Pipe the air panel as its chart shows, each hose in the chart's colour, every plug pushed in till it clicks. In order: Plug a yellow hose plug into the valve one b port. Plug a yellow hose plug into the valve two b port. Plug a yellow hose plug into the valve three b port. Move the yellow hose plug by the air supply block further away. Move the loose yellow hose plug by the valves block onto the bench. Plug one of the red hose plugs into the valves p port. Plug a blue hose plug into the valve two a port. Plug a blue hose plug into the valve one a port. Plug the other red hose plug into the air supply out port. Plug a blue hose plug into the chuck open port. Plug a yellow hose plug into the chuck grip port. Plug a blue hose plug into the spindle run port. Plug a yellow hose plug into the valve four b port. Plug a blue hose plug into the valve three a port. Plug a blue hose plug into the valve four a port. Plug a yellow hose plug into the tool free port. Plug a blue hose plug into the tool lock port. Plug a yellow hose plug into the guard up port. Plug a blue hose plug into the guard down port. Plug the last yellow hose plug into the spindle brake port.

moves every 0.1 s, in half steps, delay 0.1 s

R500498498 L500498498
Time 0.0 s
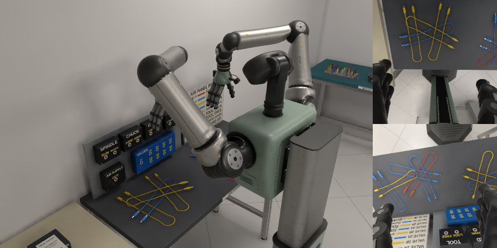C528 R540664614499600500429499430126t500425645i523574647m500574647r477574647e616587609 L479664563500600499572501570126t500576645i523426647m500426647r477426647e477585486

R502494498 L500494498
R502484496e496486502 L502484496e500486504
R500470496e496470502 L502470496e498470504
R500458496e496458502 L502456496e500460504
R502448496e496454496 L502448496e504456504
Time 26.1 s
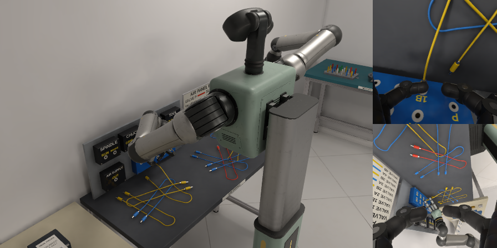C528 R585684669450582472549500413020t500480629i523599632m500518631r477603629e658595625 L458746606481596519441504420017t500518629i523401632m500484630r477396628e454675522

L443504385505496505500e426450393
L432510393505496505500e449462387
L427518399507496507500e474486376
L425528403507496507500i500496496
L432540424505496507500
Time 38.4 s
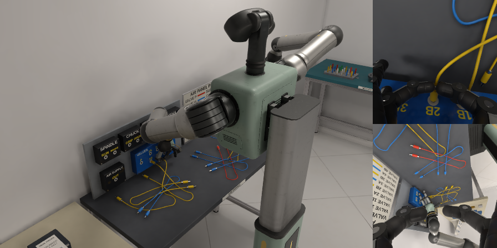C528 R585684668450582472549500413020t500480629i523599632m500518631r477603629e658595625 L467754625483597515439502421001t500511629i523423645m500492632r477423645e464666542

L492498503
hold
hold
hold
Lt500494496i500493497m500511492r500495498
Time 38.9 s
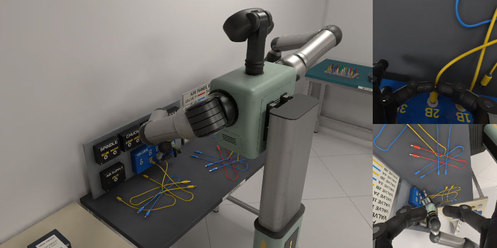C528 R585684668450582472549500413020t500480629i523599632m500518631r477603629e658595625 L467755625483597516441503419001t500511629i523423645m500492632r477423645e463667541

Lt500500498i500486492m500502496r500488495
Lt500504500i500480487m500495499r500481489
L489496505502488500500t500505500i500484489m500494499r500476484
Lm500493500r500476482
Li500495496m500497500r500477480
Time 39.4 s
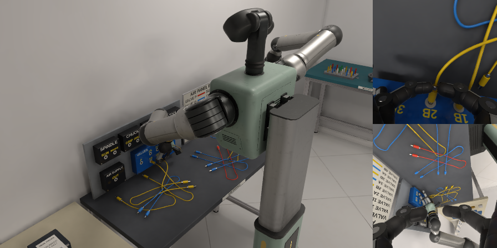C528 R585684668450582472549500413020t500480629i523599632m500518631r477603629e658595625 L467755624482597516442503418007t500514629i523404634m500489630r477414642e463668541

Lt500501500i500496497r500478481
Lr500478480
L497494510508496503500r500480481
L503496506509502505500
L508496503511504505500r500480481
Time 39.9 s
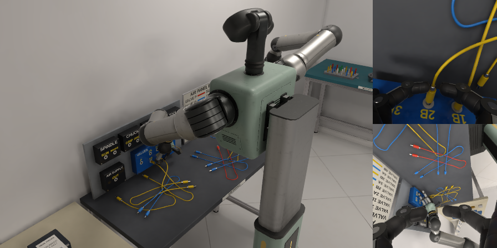C528 R585684668450582472549500413020t500480629i523599632m500518631r477603629e658595625 L466756623481597516442502419013t500516629i523397629m500486630r477407637e463668540

L511500495509506507500r500485483
L507502489505504505500r500498498
L503498492502502500500r500505505
Lr500507508
Lr500506506
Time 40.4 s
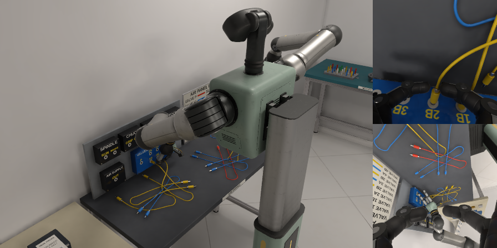C528 R585684668450582472549500413020t500480629i523599632m500518631r477603629e658595624 L468756624478595523438504422013t500516629i523397629m500486630r477391623e460669536

Lt500498500m500501500
Lt500495500m500505500
hold
Lt500496500m500505500
Lt500496500m500505500
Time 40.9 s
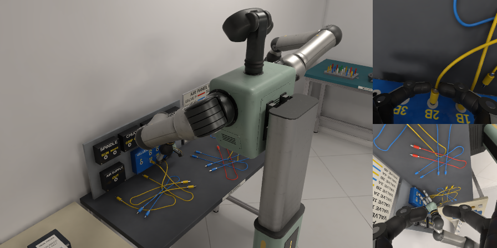C528 R585684668450582472549500413020t500480629i523599632m500518631r477603629e658595624 L467756624478595523438505422006t500513629i523397629m500489630r477397629e460669536

Lt500502500m500505500
Lt500500499m500501500
Lt500496498i500502502m500505497r500503502
Li500505504r500505504
Lm500505497r500506505
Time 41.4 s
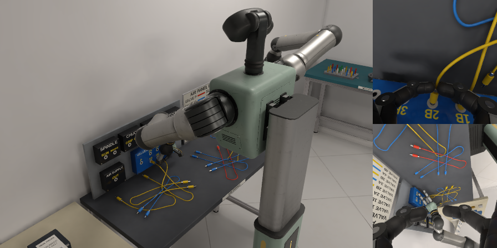C528 R585684668450582472549500413020t500480629i523599632m500518631r477603629e658595624 L467756624478595523438505422001t500512629i523398629m500493631r477398630e460669536

Lt500496498i500504503m500506496
Lt500495498i500506504m500507496r500505504
Lt500495497i500506505m500508495r500507505
Li500507505m500507496r500507505
L498496502500506500500i500507504r500507504
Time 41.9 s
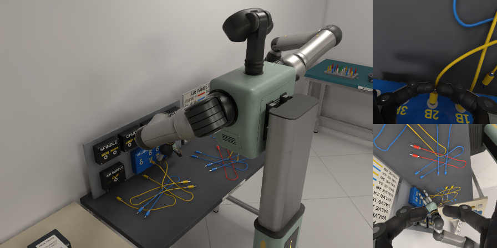C528 R585684668450582472549500413020t500480629i523599632m500518631r477603629e658595624 L467756624478595523438505422001t500511629i523406636m500492631r477406636e460669536

L493492505498512502500i500507504r500507504
L485492508i500507504m500508495r500507504
L479492512t500494497i500507504m500510494r500507504
L472494515500500500500t500493496i500507503m500511493r500507503
L472494519t500492496i500505502m500513492r500505502
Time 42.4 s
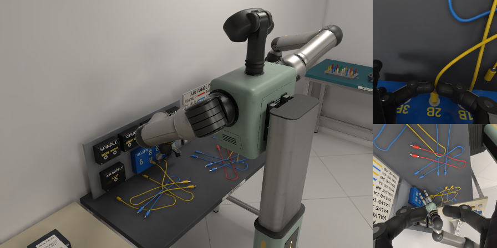C528 R585684668450582472549500413020t500480629i523599632m500518631r477603629e658595625 L466755625479595523433503425001t500511629i523417643m500492631r477417643e460668537

L474492517t500491495m500515491
Lm500516490
L487492509i500501501
L494494501
L502498498t500490494
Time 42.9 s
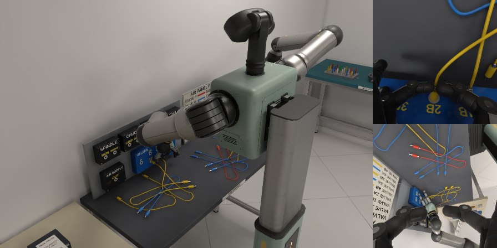C528 R585684668450582472549500413020t500480629i523599632m500518631r477603629e658596625 L465755625480595522433503426001t500511629i523421645m500492631r477421644e460667538

L509500495
L509500495
L509500495
hold
hold
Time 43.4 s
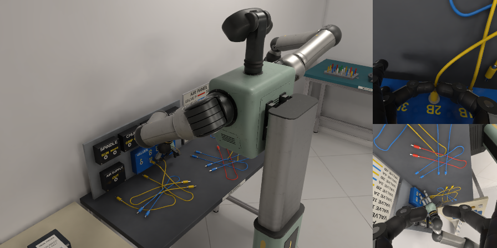C528 R584684668450582472549500413020t500480629i523599632m500518631r477603629e658595625 L465755625479595523434503425001t500511629i523422645m500492631r477421644e460668537

L500498496
hold
hold
hold
L500498496
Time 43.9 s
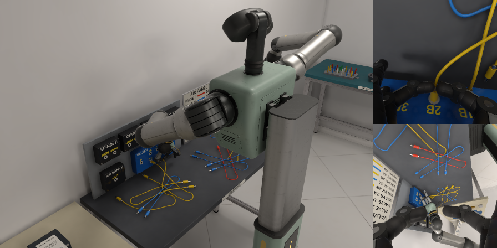C528 R585684668450582472549500413020t500480629i523599632m500518631r477603629e658595624 L465755625479595523434503425001t500511629i523422645m500492631r477421644e460668537

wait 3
Lm500516489r500501501
Lt500492495i500497498m500513491r500498499
Lt500498497i500487493m500504495r500489494
Lt500505500i500486492m500495499r500483490
Lt500507500i500483489m500492499r500482488
L500498498t500507501i500487491m500491501r500486490
Li500490492m500495501
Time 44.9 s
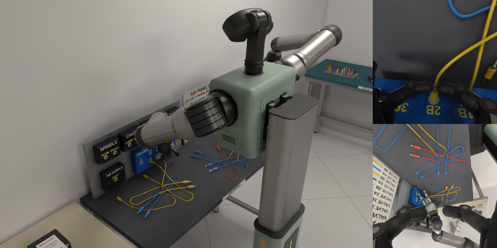C528 R585684668450582472549500413020t500480629i523599632m500518631r477603629e658595624 L466755625479595523433503425008t500514629i523408637m500488630r477406636e460668537

Lt500502500r500495496
hold
L507488493i500496496r500499499
L520472484i500496496
L532460469502516500500
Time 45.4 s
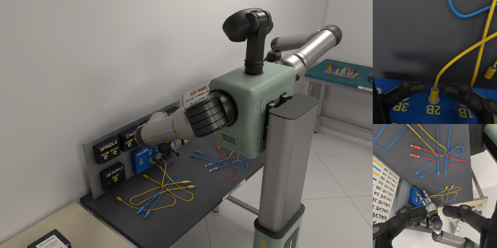C528 R585684668450582472549500413020t500480629i523599632m500518631r477603629e658595624 L466754625479595523433503425017t500518629i523401633m500484631r477398629e460668537

L540456454502538500500
L540464450502556500500t500499500
L534480454502564500500i500496496
L527494461502566500500
L524500465502568500500
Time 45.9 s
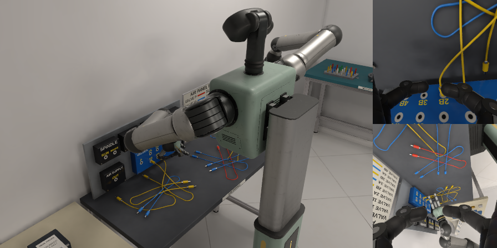C528 R585684668450582472549500413020t500480629i523599632m500518631r477603629e658595624 L476745614490594532408504460016t500518629i523402633m500484631r477398629e448666523

L522502468502568498500i500496496
L520504468502568498500
L518506466502568498500
L518506466502568498500i500496496
L520504466502568498500
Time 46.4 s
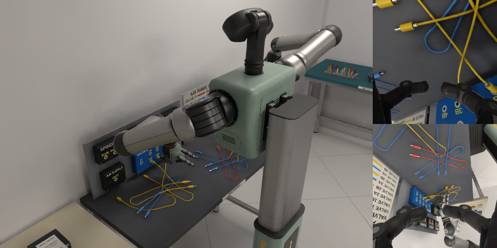C528 R585684668450582472549500413020t500480629i523599632m500518631r477603629e658595625 L482747606510594533402504517016t500517629i523402633m500484631r477398629e443664515

L520504468502568496500
L520508468502568496500i500494494
L520510468500568498500e496478518
L518514468500568498500i500496496
L520520468500568496500i500496496
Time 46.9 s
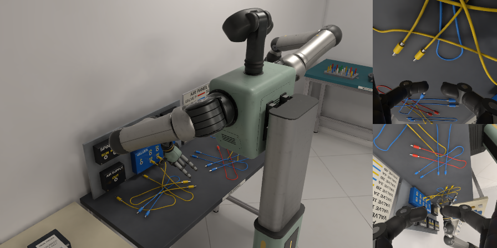C528 R585684668450582472549500413020t500480629i523599632m500518631r477603629e658595625 L488749598530593522431505572016t500517629i523401633m500484631r477398629e440659515

L518534470500560496500
L513546475500548498500i500496496
L508548483500530500500
L505540493500512500500
L500524496
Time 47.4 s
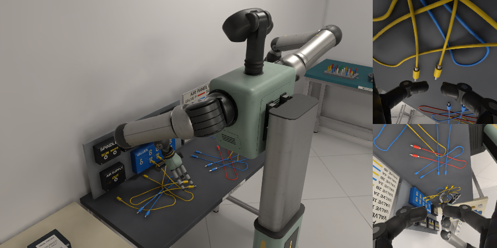C528 R585684668450582472549500413020t500480629i523599632m500518631r477603629e658595625 L492759591539592505474506596016t500517629i523402633m500484631r477398629e444659523

L500510496i500496496
hold
hold
L496516500500506500500
L494532501500512502500i500496496
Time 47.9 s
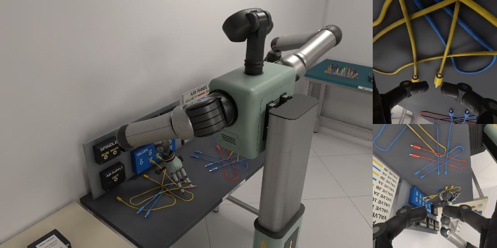C528 R585684668450582472549500413020t500480629i523599632m500518631r477603629e658595624 L492762591539592504474506596016t500517629i523402633m500484631r477398629e445661524

L498530502
L498520500502504500500
L500510498
Li500496497
Li500496497
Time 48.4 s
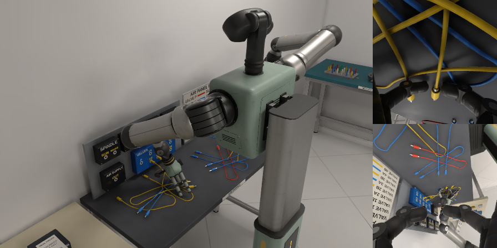C528 R585684668450582472549500413020t500480629i523599632m500518631r477603629e658595624 L491768592539592502480506598016t500517629i523402633m500484631r477398629e449663527

hold
Li500497497
Li500498498
Lt500497500i500499499m500504500
Lt500495500m500505500
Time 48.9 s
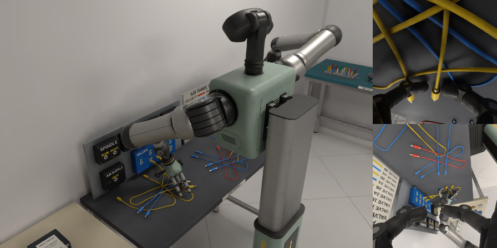C528 R585684668450582472549500413020t500480629i523599632m500518631r477603629e658595625 L491769592539592502480506598016t500517629i523398629m500484631r477398629e449663527

Lm500505500
Lt500496500m500505500
Lt500497500m500505500
Lt500497500m500505500
Lt500499499m500504498
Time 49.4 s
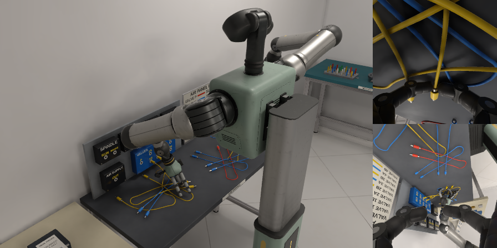C528 R585684668450582472549500413020t500480629i523599632m500518631r477603629e658595624 L491768592539592502480506598005t500513629i523397629m500490631r477398629e449663527

Lt500494497i500505504m500510494r500504504
Lt500491494i500506505m500515490r500506505
Lt500490494i500506505m500515490r500506505
L500492498i500506505r500506505
L500482498i500506505m500515491r500506505
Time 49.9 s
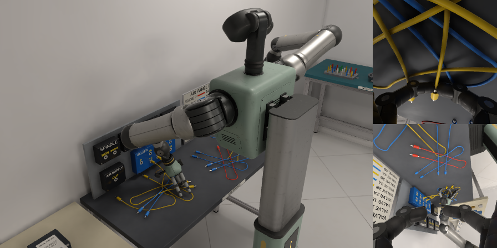C528 R585684668450582472549500413020t500480629i523599632m500518631r477603629e658595624 L491768591539592502480506598001t500511629i523400632m500493630r477403634e449663527

L500462500500496500500t500492495i500506505m500513492r500507505
L500438504500488500500t500495497i500507505m500509495r500506504
L499432510500474502500t500496498i500507504m500507496
L498440516500456502500r500504503
L499454524500444502500t500497498i500504502m500506497
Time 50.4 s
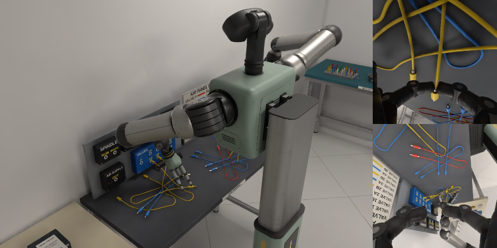C528 R585684668450582472549500413020t500480629i523599632m500518631r477603629e658595625 L491757593538592506471506595001t500512629i523411640m500492631r477411640e444659524

L499472526500440502500i500504502r500500499
L501482526500440502500i500501501r500495496
L499488526500438502500t500496498i500498499r500493495
L499492526500440502500i500496497r500491494
L499494526500440502500i500495497r500492494e511514507
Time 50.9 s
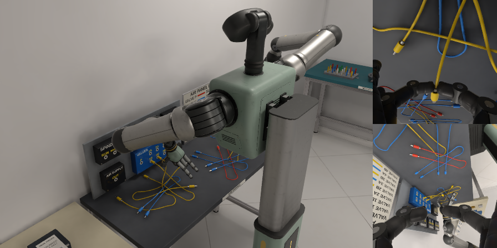C528 R585684668450582472549500413020t500480629i523599632m500518631r477603629e658595625 L490750601527593524425506565002t500512629i523414641m500492631r477412641e442661517

L501494526498440502500i500495497r500494495
L501494526498438502500
L499496526498440502500i500498498r500495496
L499496524498440502500
L499494526498440502500t500496498i500499500m500507496r500496497
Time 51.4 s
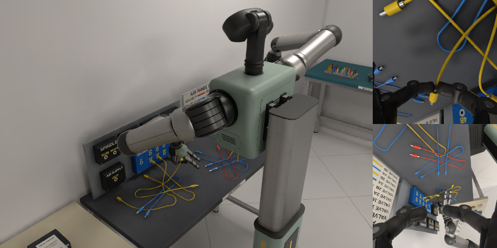C528 R585684668450582472549500413020t500480629i523599632m500518631r477603629e658595625 L490749609510594532401505514001t500512629i523408638m500493631r477408638e447666521

L497494526498438502500t500495497i500501501m500508495
L497496528498438502500i500503502r500498499
L495498530498438500500t500494496i500501501m500509494r500499499
L490502533498440500500i500503501m500510494
L483508538498440500500t500493496i500502501m500511493r500502501
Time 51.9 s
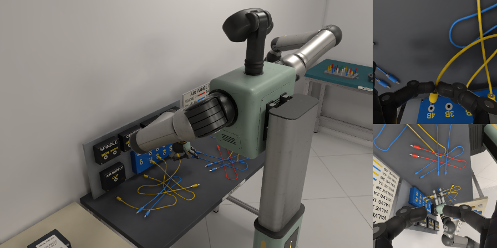C528 R585684668450582472549500413020t500480629i523599632m500518631r477603629e658595625 L488748617491595530409504458001t500511629i523409638m500493631r477405636e457670531

L475516541498448500500m500512493r500504503
L465526542498462500500t500492495i500505503m500512492r500506504
L464526536500480500500i500506503m500513491r500506504
L471520525502492502500t500491495i500506503m500514491
L484510512i500505502m500515490r500504502
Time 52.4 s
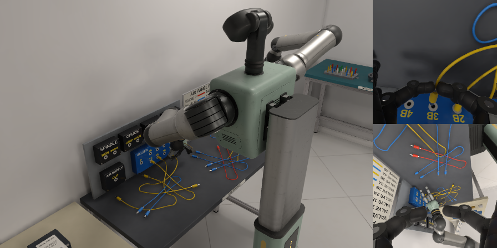C528 R585684668450582472549500413020t500480629i523599632m500518631r477603629e658595624 L481754628481596521434503425001t500511629i523415641m500493631r477411640e468670543

L494504503t500490494i500504502r500504502
Li500504502r500504502
Lr500505502
hold
Lm500516489r500505502
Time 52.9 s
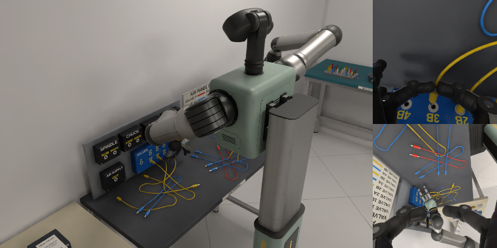C528 R585684668450582472549500413020t500480629i523599632m500518631r477603629e658595624 L479755630480595522434503425001t500511629i523421644m500493631r477417643e469670544

L500498496500498498500
L496496500496490496500
L494494503495484493500
L496494504
L496498500498496498500
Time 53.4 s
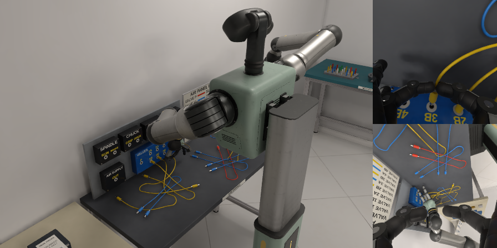C528 R585684668450582472549500413020t500480629i523599632m500518631r477603629e658595624 L478755631481597519439504421001t500511629i523421644m500493631r477422645e471669546

L496498500
L496496502
L494496503
L494498503
L494498501
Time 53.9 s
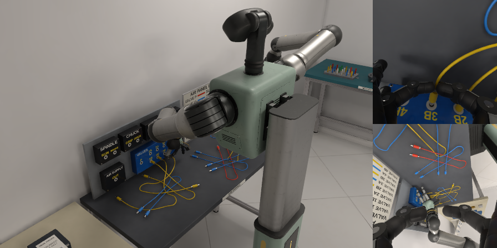C528 R585684668450582472549500413020t500480629i523599632m500518631r477603629e658595624 L477755632482597517441503420001t500511629i523421644m500493631r477422645e472668547

L494498501
Lt500492495i500501501m500514491
Lt500491494m500515490
L498496500t500490494
hold
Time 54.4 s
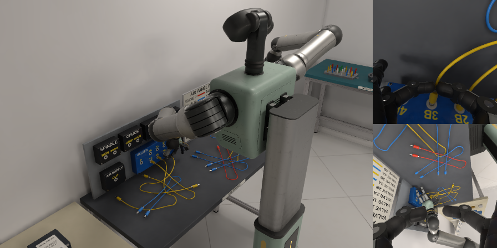C528 R585684668450582472549500413020t500480629i523599632m500518631r477603629e658595624 L476755633482597517440503420000t500511629i523422645m500493631r477422645e472668548

Lm500516489
L496498500
L494496501502500502500
L489496505504500502500
L481494508
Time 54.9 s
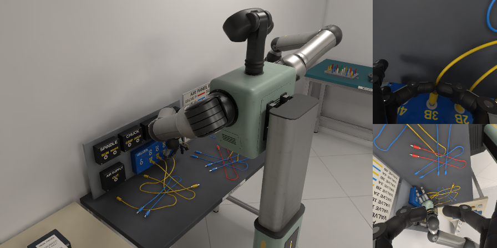C528 R585684668450582472549500413020t500480629i523599632m500518631r477603629e658595624 L476755633482597517440503420000t500511629i523422645m500493631r477422645e472668548

L477494511
L472492515
L470492517
L470490517
hold
